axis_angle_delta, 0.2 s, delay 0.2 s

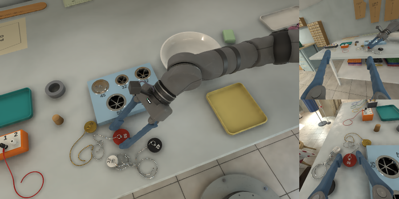R 631 -58 25, 55 59 -58, 73 -68 0, 48. L 489 322 147, 77 -64 -7, -61 -70 -35, 124. Camera 472 110 572, 18 -47 -86, -96 -28 -4

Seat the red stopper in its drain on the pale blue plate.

right position: 1.1 -2.5 4.3; rotation: 0.00 -0.02 1.00 4.8; gripper: 3.8
left position: 0.0 0.0 0.0
